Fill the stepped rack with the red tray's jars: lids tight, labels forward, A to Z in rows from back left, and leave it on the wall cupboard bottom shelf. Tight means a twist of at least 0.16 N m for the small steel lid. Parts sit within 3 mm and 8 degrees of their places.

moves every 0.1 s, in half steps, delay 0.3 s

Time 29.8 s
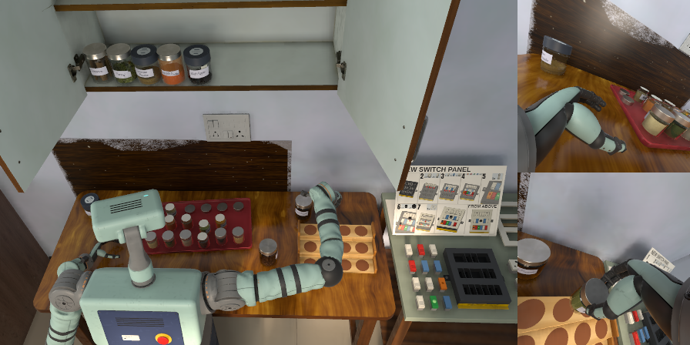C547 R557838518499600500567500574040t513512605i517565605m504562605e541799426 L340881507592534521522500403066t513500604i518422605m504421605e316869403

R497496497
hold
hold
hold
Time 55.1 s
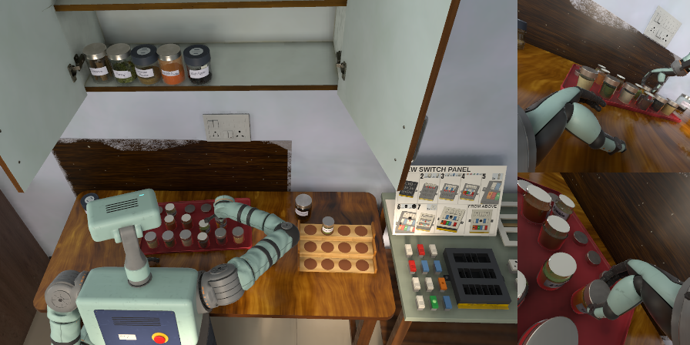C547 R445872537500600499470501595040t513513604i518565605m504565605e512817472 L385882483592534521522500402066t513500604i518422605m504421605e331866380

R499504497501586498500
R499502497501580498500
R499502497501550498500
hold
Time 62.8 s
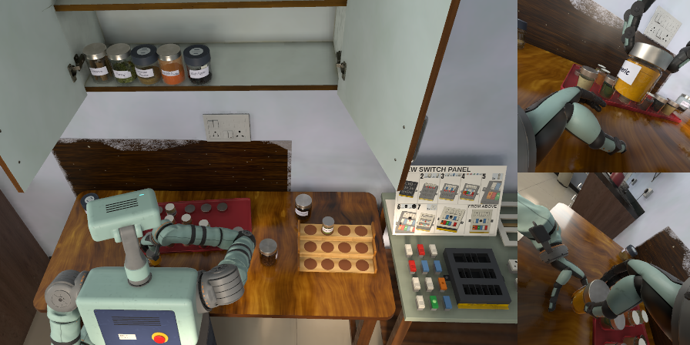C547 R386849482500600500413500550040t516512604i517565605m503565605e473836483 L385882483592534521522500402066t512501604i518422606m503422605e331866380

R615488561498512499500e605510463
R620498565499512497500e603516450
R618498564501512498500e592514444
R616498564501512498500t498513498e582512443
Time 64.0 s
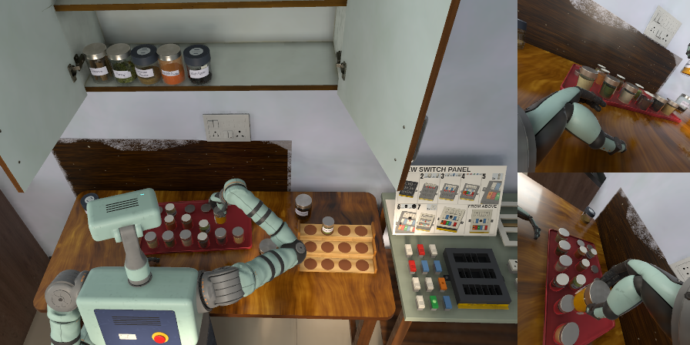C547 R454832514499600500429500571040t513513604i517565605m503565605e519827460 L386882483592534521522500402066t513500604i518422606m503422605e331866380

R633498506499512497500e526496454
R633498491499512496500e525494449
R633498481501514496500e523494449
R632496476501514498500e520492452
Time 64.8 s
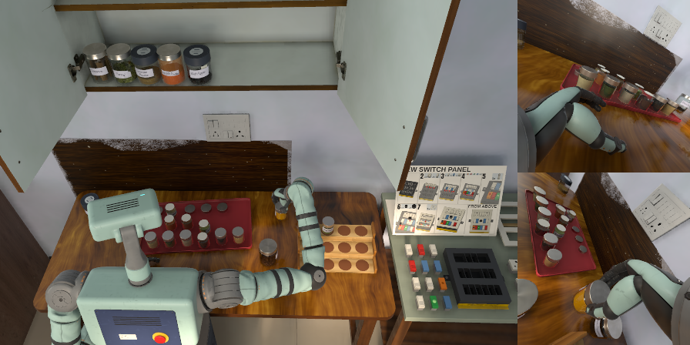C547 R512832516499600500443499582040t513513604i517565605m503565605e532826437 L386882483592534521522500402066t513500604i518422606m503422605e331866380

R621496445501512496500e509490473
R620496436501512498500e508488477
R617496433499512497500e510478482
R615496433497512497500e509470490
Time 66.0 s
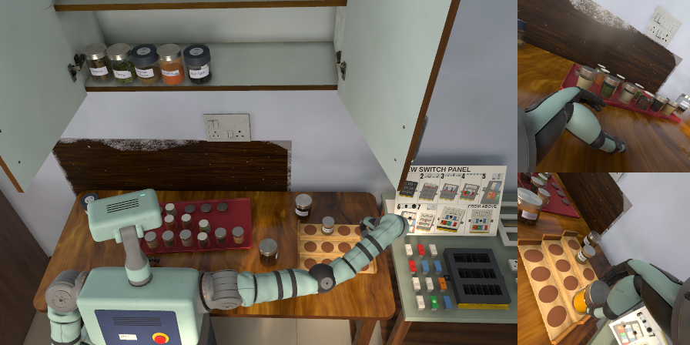C547 R587841485498600501466499594040t513513604i517565605m503565605e537814429 L386882483592534521522500402066t513500604i518422606m503422605e331866380

hold
R499496497
hold
hold
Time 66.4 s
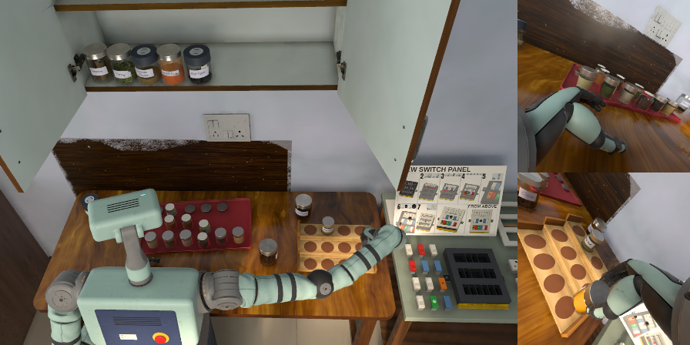C547 R588852484500600500470500595040t513513604i517565605m503565605e536820427 L386882483592534521522500402066t513500604i518422606m503422605e331866380

hold
R494514498
R494534498
R497550497
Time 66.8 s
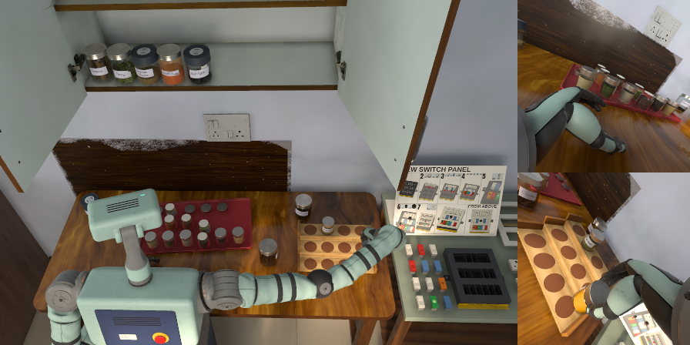C547 R589853484500600500470500595040t513513604i517565605m503565605e536820427 L386882483592534521522500402066t513500604i518422606m503422605e331866380

R497560497
R496552499500500500500
R496536499t500510498i500494499m501496499
R496524499t500503500i500498500m500498500
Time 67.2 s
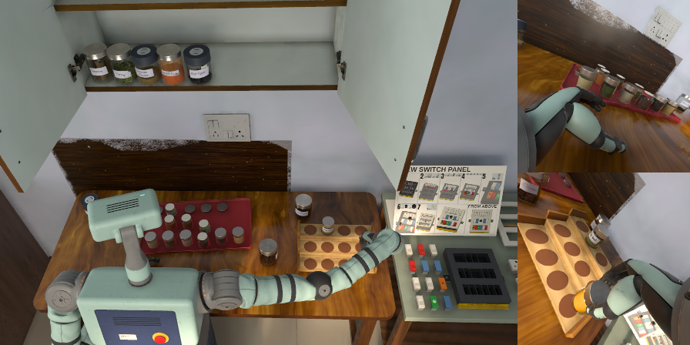C547 R588860484500600500470500595040t513513604i517565605m503565605e535823428 L386882483592534521522500402066t513500604i518422606m503422605e331866380

R497518497t500499500i500501500m500501500
Rt500499500i500502500
R496498499t500499500i500502500m500502500
Rt500498500i500503500m500503500
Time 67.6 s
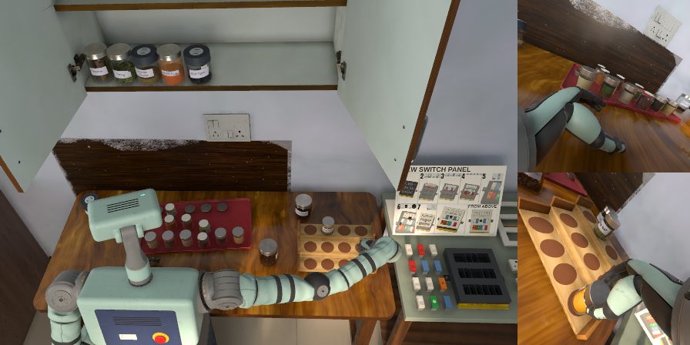C547 R588870484500600500469500595041t513512604i518565605m503566605e534826429 L386882483592534521522500402066t513500604i518422606m503422605e331866380

Rt500495500i500505500m500506500
Rt500493500i500507500m500507500
Rt500495500i500505500
Rt500498500
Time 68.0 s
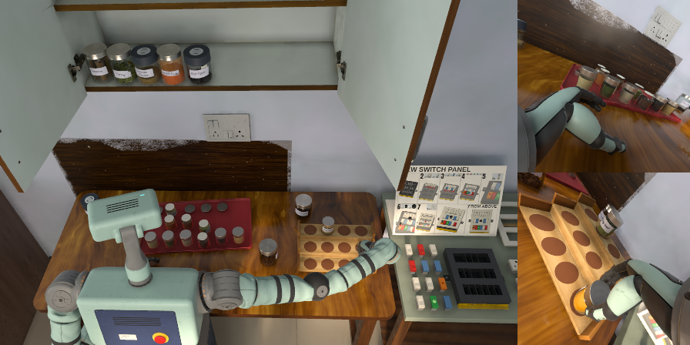C547 R588872484500600500470500595045t513510604i518567605m503567605e534827429 L386882483592534521522500402066t513500604i518422606m503422605e331866380

hold
R499494497500504500500
R501488498500530500500
R499482497500558500500
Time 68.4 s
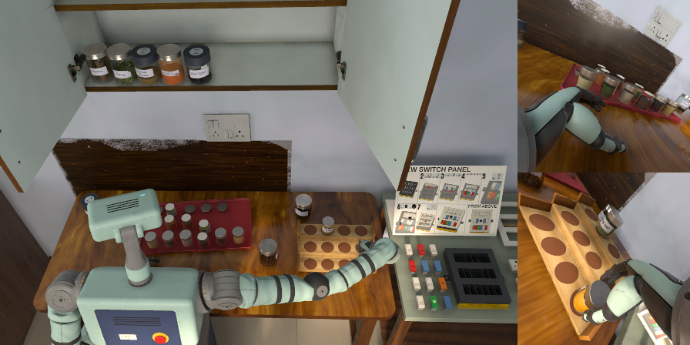C547 R588872484500600500470500595058t513504604i518574605m503574605e534827429 L386882483592534521522500402066t513500604i518422606m503422605e331866380

R497480497502570501500
R497478497502572501500
R499480497502570501500e490520454
R498480499502570501500e491516470
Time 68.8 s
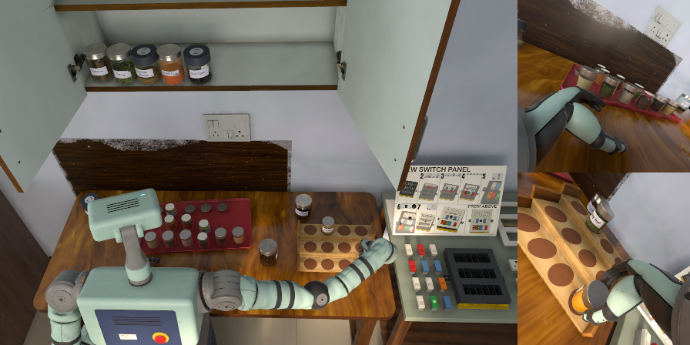C547 R588870484500600499492501600058t513504604i518574605m503575605e533832421 L386882483592534521522500402066t513500604i518422606m503422605e331866380

R498478499500572500500e496506480
R499480497500572500500e499502491
R499480497501570498500e499502504
R498480499500572500500
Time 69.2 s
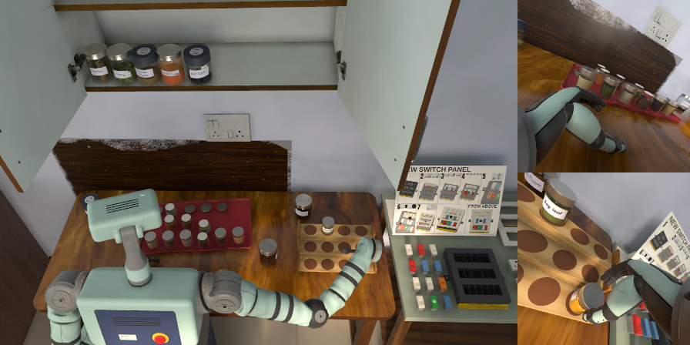C547 R588866484500600500545500589058t513504604i518574605m503575605e531836410 L386882483592534521522500402066t513500604i518422606m503422605e331866380

R500478500500572500500
R500480500500566500500
R498486499500540500500
R499492497500514500500
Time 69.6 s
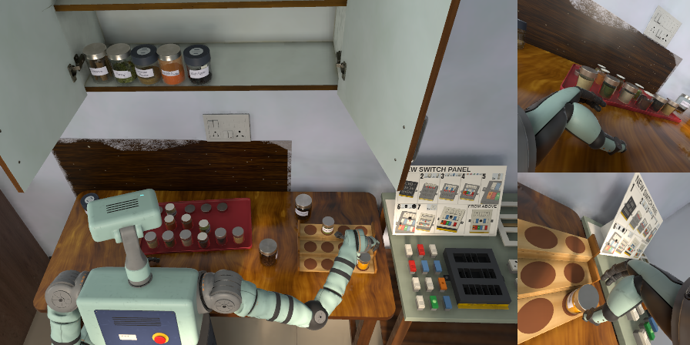C547 R588863484500600500585500552058t513504604i518574605m503575605e531837410 L386882483592534521522500402066t513500604i518422606m503422605e331866380

hold
hold
R496496499
hold
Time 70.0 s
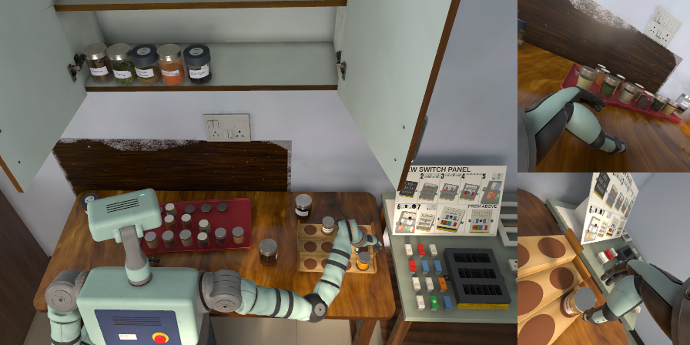C547 R588860484500600500598500522058t513504604i518574605m503575605e531837415 L386882483592534521522500402066t513500604i518422606m503422605e331866380

R498504499
R499518502
R499528502t500506500i500495500m500495500
R498534499
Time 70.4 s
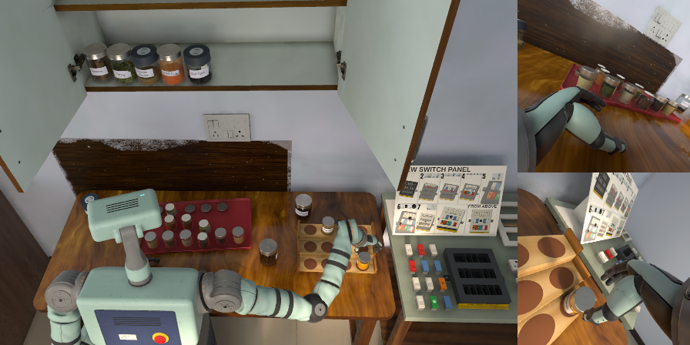C547 R588860484500600500598500522058t513504604i518574605m503575605e531837416 L386882483592534521522500402066t513500604i518422606m503422605e331866380

R498534499i500495500m500495500
R498528499t500505500i500495500m500495500
R496516499t500505500i500495500m500495500
R499504497i500495500m500495500
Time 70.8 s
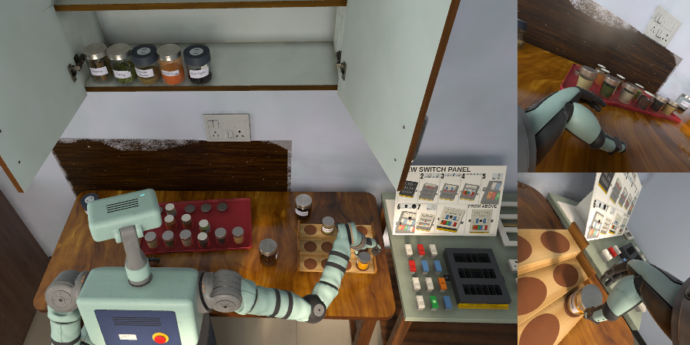C547 R588867484500600500597501522051t513508604i518571605m503571605e530839416 L386882483592534521522500402066t513500604i518422606m503422605e331866380

R499498497t500499500i500501500m500497500
Rt500504500i500498500m500499500
Rt500509499i500494499m501498499
Rt500513498i500491499m501497499
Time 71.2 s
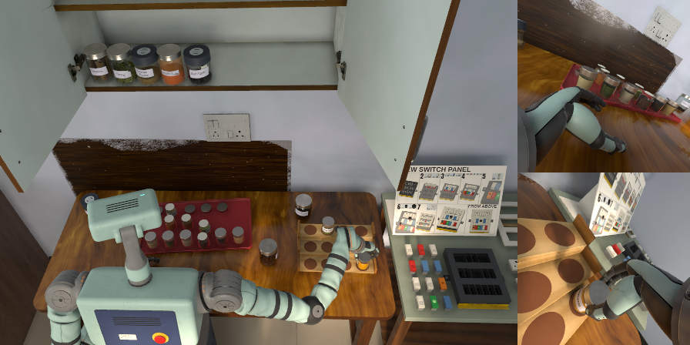C547 R588871485500600500597500522043t513511605i518566605m503566606e529840415 L386882483592534521522500402066t513500604i518422606m503422605e331866380

Rm500496499
Rt501513498i499491499m500495499
hold
R498488499500494500500
R498472499500484500500
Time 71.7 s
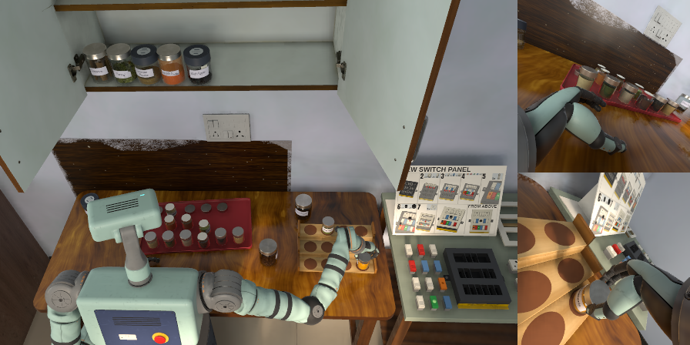C547 R588872484500600500597500522041t513512604i518566605m503566605e529840415 L386882483592534521522500402066t513500604i518422606m503422605e331866380

R497450497501470498500
R497428495500456500500
R497422495500454500500
R497432497500460500500
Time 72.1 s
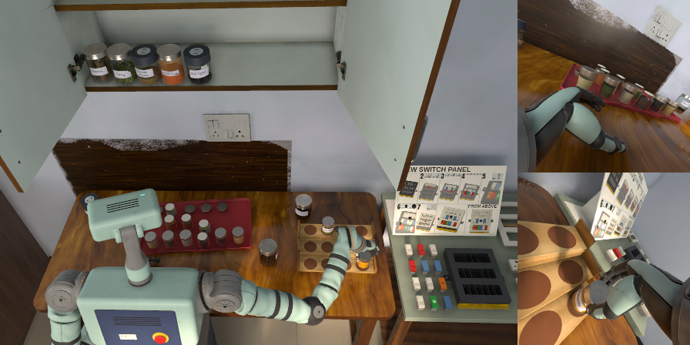C547 R588868485500600500595500531041t513512604i518566605m503565605e529839414 L386882483592534521522500402066t513500604i518422606m503422605e331866380

R496452499500472500500
R498476499502488501500
hold
R499496497500500500500
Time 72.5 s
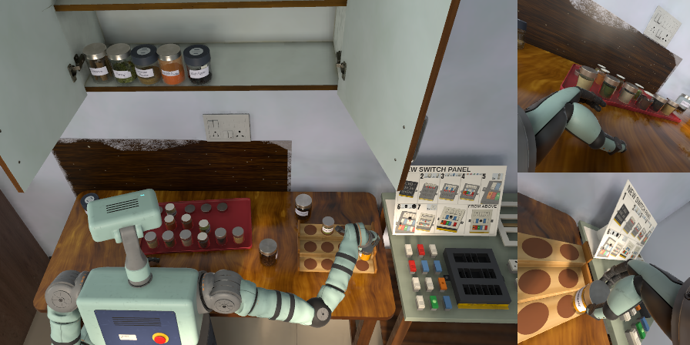C547 R588854484500600500581500559041t513512604i518566605m503565605e533832410 L386882483592534521522500402066t513500604i518422606m503422605e331866380

hold
R499502497500484500500
R498514499500458500500
R498522499500438500500
R499522497500430500500
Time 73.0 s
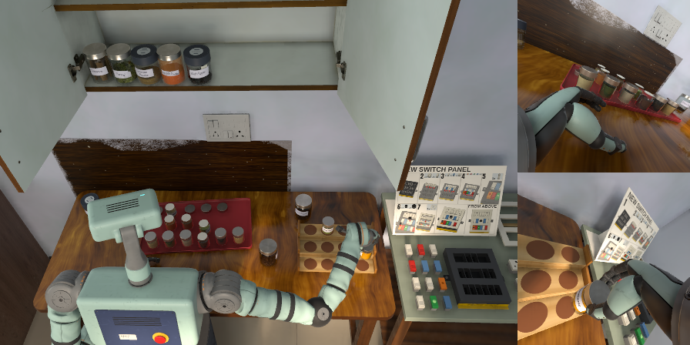C547 R588853484500600500579500562041t513512604i518566605m503565605e533831409 L386882483592534521522500402066t513500604i518422606m503422605e331866380

R499522497500430500500
R497522497500430500500
R496522499500428500500
R498524499501428498500
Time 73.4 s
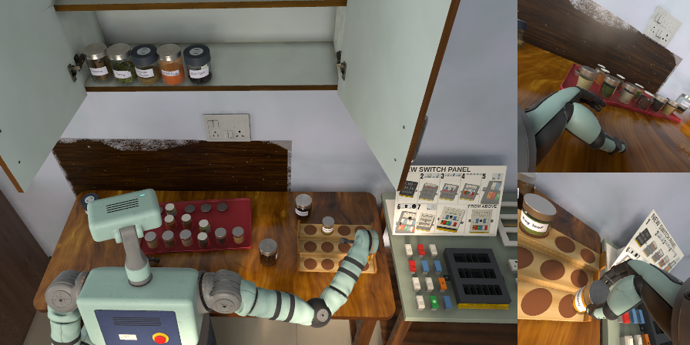C547 R588858484500600500546501589041t513512604i518566605m503565605e533832410 L386882483592534521522500402066t513500604i518422606m503422605e331866380

R499524497501440498500
R499528497500460500500
R499526497500478500500t500506500i500496500m500498500
R496522499t500499500i500499500m500499500
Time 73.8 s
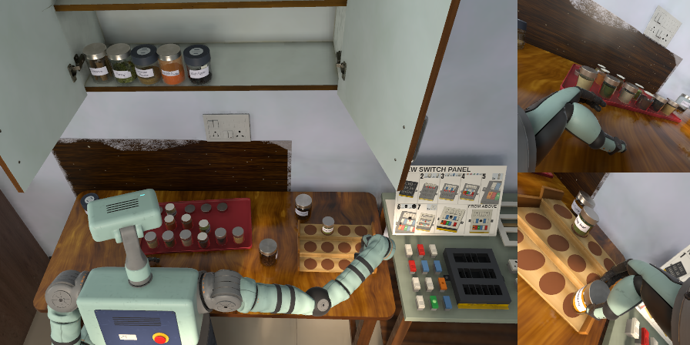C547 R588864484500600500493500600041t513512604i518566605m503565605e534829420 L386882483592534521522500402066t513500604i518422606m503422605e331866380

R497514497i500501500m500501500
Rt500499500i500502500m500502500
Rt500499500i500502500m500503500
R498498499t500497500i500503500m500503500
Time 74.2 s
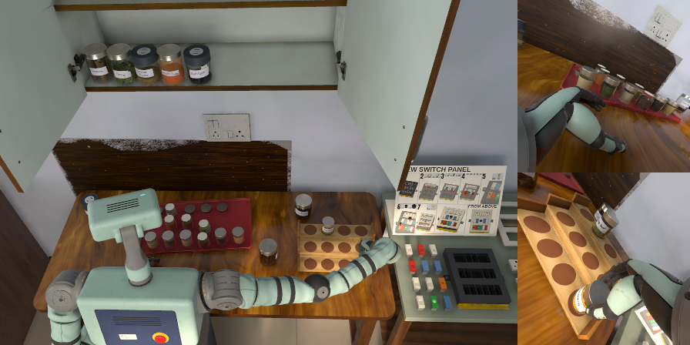C547 R588870484499600500473500596042t513512604i518566605m503566605e534827428 L386882483592534521522500402066t513500604i518422606m503422605e331866380

Rt500493500i500507500m500507500
Rt500494500
hold
Rt500499500
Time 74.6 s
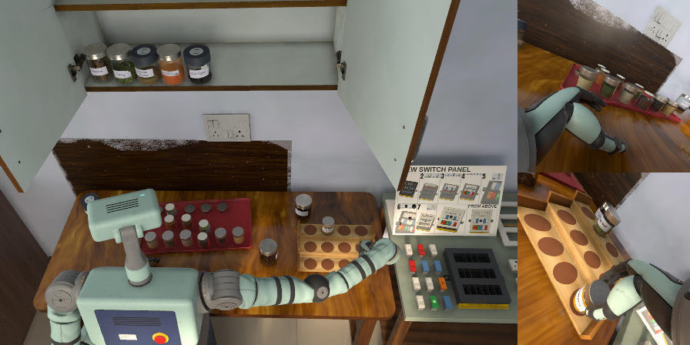C547 R588872484500600500473500596046t513510604i518568605m503568605e534827428 L386882483592534521522500402066t513500604i518422606m503422605e331866380

hold
R499492497500516500500
R499484497500544500500e492540447
R497480497501564498500e489544431
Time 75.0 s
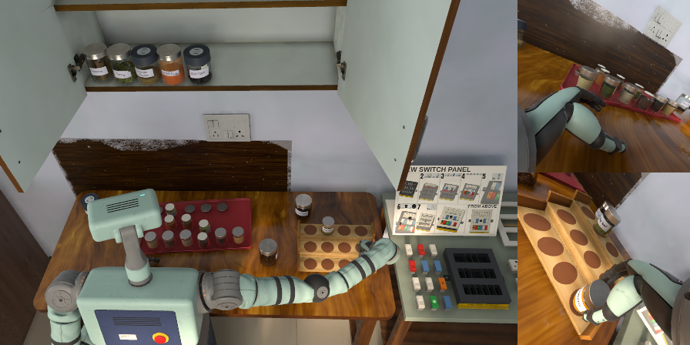C547 R588872484500600500474500596058t513504604i518575605m503574605e534827428 L386882483592534521522500402066t513500604i518422606m503422605e331866380

R497478497501570498500e489532437
R499478497502570501500
R498480499502568501500
R498480499500568500500
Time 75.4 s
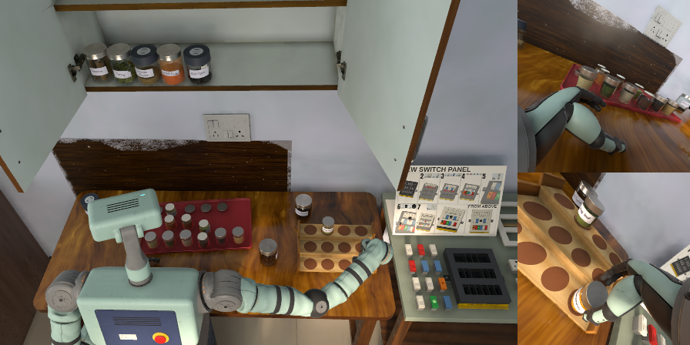C547 R588869484500600499510501600058t513504604i518575605m503574605e532834418 L386882483592534521522500402066t513500604i518422606m503422605e331866380

R498480499500570500500
R498480499502570501500e498504499
R499478497502568501500e498506514
R498478499500568500500
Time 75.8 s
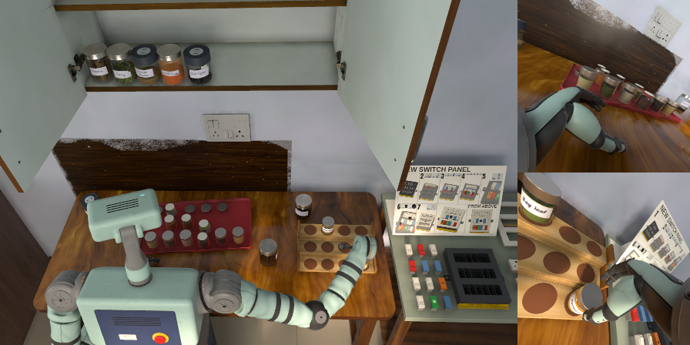C547 R588866484500600499559501581058t513504604i518575605m503574605e531836409 L386882483592534521522500402066t513500604i518422606m503422605e331866380

R498478499498570499500
R499484497501554498500
R499490497501524498500
hold
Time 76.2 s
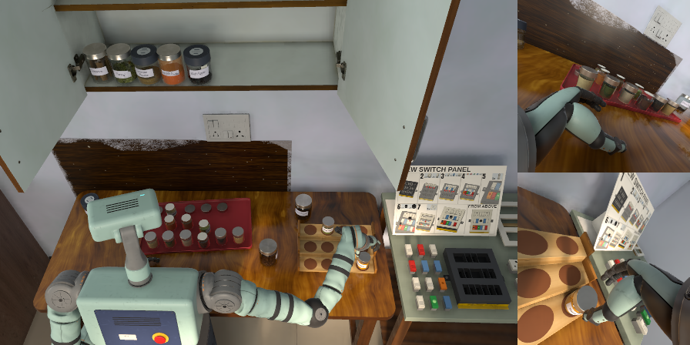C547 R588862484500600500592500539058t513504604i518575605m503574605e531836411 L386882483592534521522500402066t513500604i518422606m503422605e331866380

hold
R498496499500500500500
hold
R498502499
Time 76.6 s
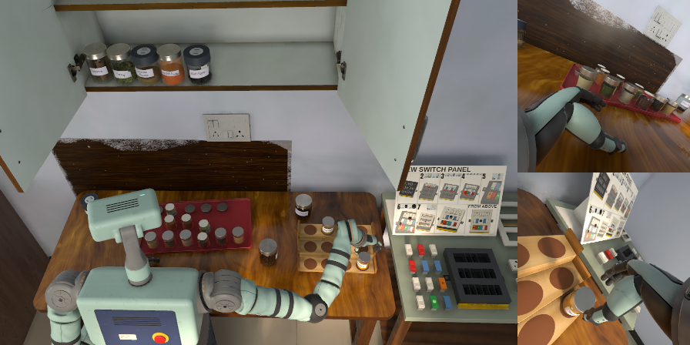C547 R588860484500600500597500522058t513504604i518575605m503574605e531836415 L386882483592534521522500402066t513500604i518422606m503422605e331866380

R498516499
R498530499t500505500i500496500m500495500
R498536499
R498534499t500505500i500496500m500495500
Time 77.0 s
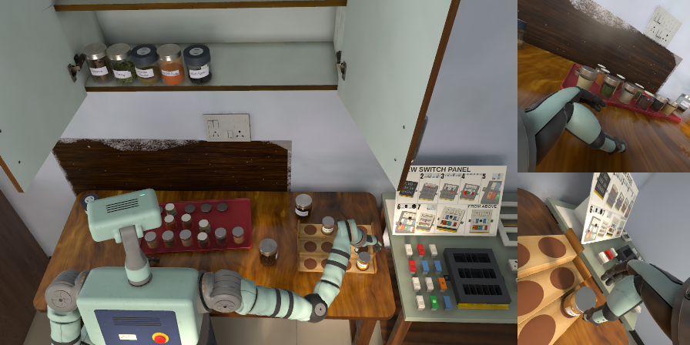C547 R588862484500600500597500522058t513504604i518575605m503574605e531836415 L386882483592534521522500402066t513500604i518422606m503422605e331866380

R498526499500500500500t500505500i500495500m500495500
R498516499t500504500i500495500m500495500
R499506497t500504500i500495500m500495500
Rt500499500i500495500m500494500
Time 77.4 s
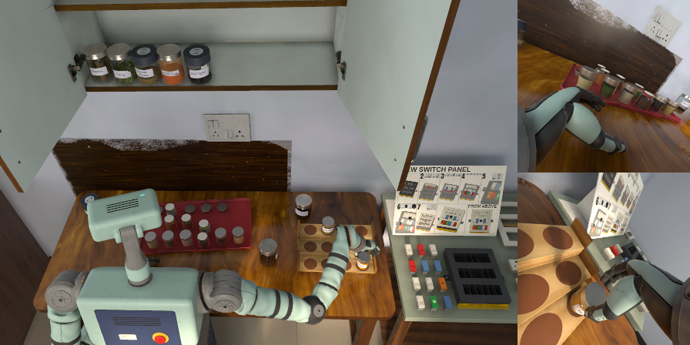C547 R588870485500600500597500522049t513509604i518571605m503569606e530839415 L386882483592534521522500402066t513500604i518422606m503422605e331866380

Ri500495500m500500499
Rt500504500i500498500m500499500
Rt500511499i500497499m500498499
Rt501516498i500495499m500496499
Rt500514498i500494499
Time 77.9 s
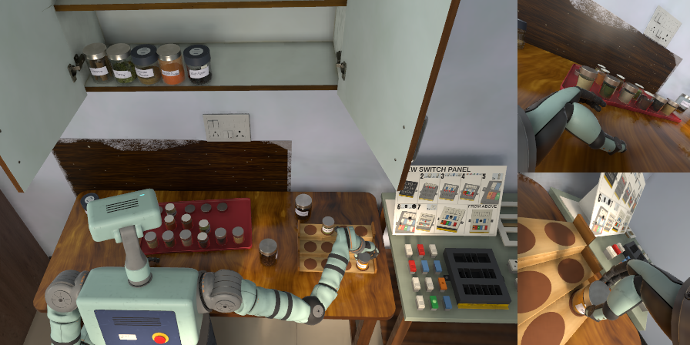C547 R588872485500600500597500522043t513509605i518564606m503565606e529840415 L386882483592534521522500402066t513500604i518422606m503422605e331866380

Ri500492499m500494499
R498486499500494500500t500511499i500493499
R498472499500484500500t500509499i499495499m501495499
R497450497500472500500
R497426497500456500500
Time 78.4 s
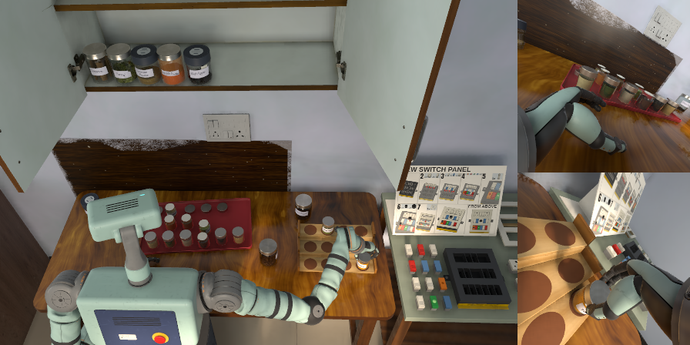C547 R588872485500600500597500522041t513512604i518565605m503565605e529840415 L386882483592534521522500402066t513500604i518422606m503422605e331866380

R497420497500452500500t501511499i500494500m500495499
R497432497502460501500t501512499i500493500
R499454497502472501500t501514498i500492499m500494499
R499478497500488500500
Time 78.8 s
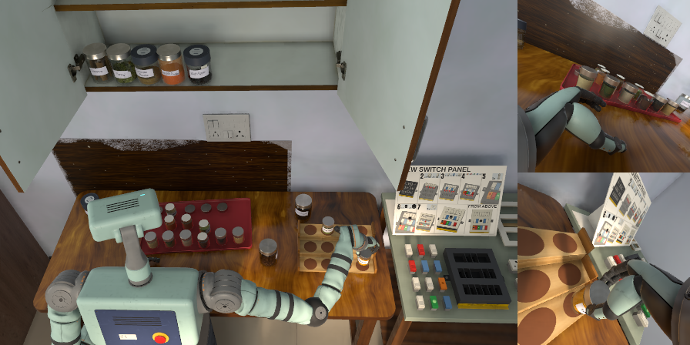C547 R588862485500600500590500543041t513511604i517565605m504565605e532835411 L386882483592534521522500402066t513500604i518422606m503422605e331866380

hold
Rt500513498
hold
R498504499500494500500
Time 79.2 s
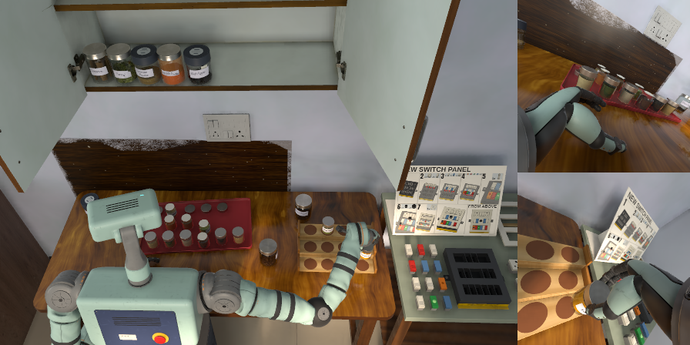C547 R588853484500600500579500561040t513512605i518564606m503565605e534831409 L386882483592534521522500402066t513500604i518422606m503422605e331866380

R498522499500486500500
R498542499500476500500
R498560499500464500500
R498558499500468500500
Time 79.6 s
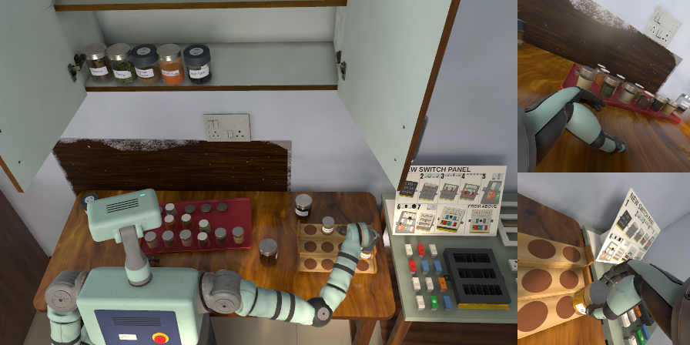C547 R588854484500600500577500564040t513512604i518564605m503565606e533831409 L386882483592534521522500402066t513500604i518422606m503422605e331866380

R498544499502484501500
R498530499502494501500t500507499i500496499m500497499
R497522497t501500500i500499500m500499500
R497512497t500499500i500501500m500501500
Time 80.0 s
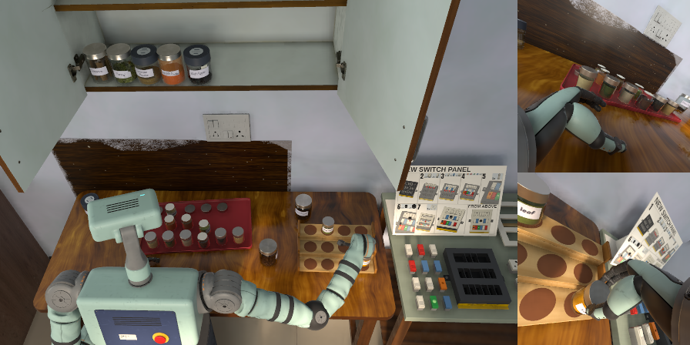C547 R588867485500600499561501579040t513512604i518564605m503565606e531836409 L386882483592534521522500402066t513500604i518422606m503422605e331866380

R499502497t500499500i500502500m500502500
Rt500499500i500503500m500503500
Rt500498500i500503500m500503500
Rt499492500i500508500m500508500
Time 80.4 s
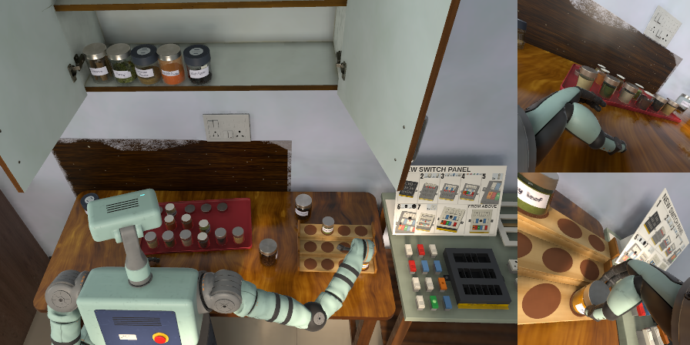C547 R588872485499600500560500580043t513509604i518565605m503565606e530838409 L386882483592534521522500402066t513500604i518422606m503422605e331866380

Rt499494500
Rt500497500
hold
hold
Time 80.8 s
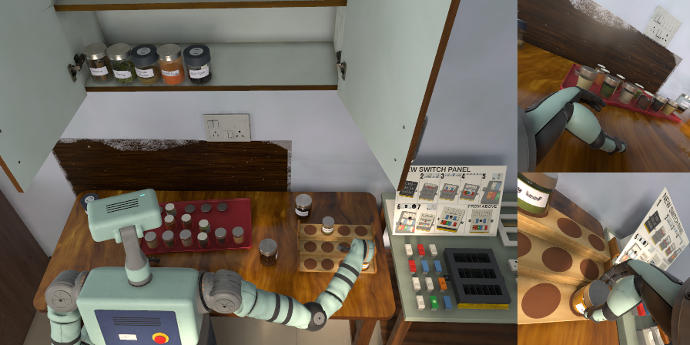C547 R588872485499600500560500580054t513505605i518571605m503571606e530839409 L386882483592534521522500402066t513500604i518422606m503422605e331866380

R498472499500496500500
R498444499500488500500
R494416498500472500500
R485396501500454500500
R448408517500442500500
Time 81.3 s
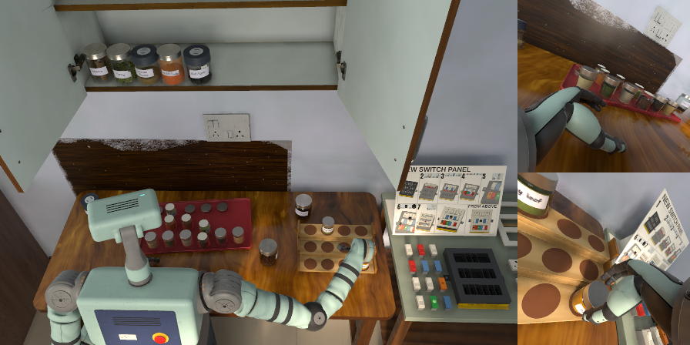C547 R588870485499600500559500581058t513504605i518574605m503574606e530837409 L386882483592534521522500402066t513500604i518422606m503422605e331866380

R412436532500436500500e506486513
R391466538500432500500
R379486542499432502500
R374494543501432503500
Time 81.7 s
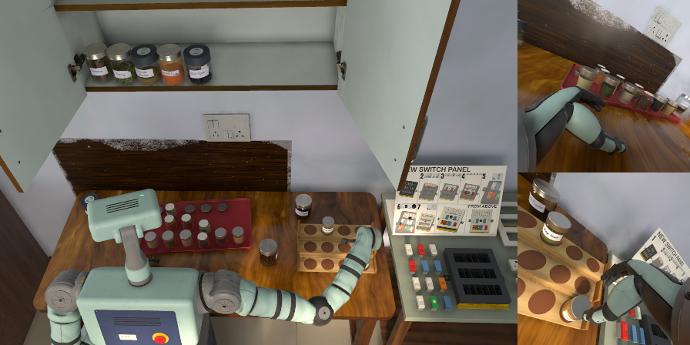C547 R585853486500600500537500593058t513504605i518574605m503574606e535828409 L386882483592534521522500402066t513500604i518422606m503422605e331866380

R373494540501432503500
R374496536499432502500e497506541
R373496534499430502500e494506549
R371496533501430504500e493502553
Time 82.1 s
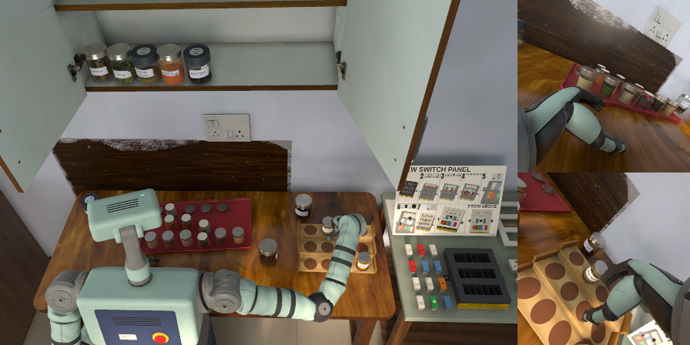C547 R558847496501600500480500598058t513504605i518574605m503574606e534829413 L386882483592534521522500402066t513500604i518422606m503422605e331866380

R370496531501432504500e493500559
R370496529501432503500e488502568
R371496527501432503500e481502576
R370496524499432502500e475502582
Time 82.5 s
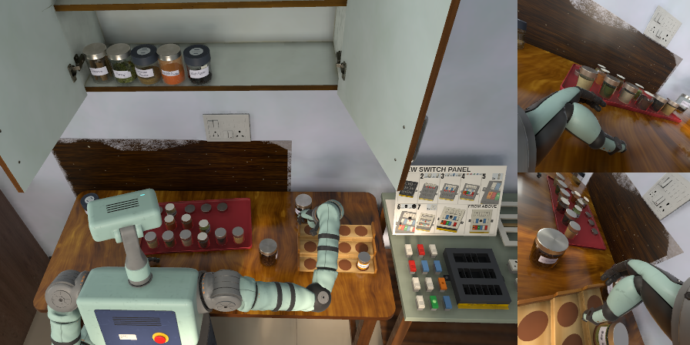C547 R530847504501600500434501575058t513504605i518574605m503574606e534829422 L386882483592534521522500402066t513500604i518422606m503422605e331866380

R369496522499432502500e467502588
R368496517501432503500e460504590
R367494515501434503500e448502593
R367496515499434502500e438500598
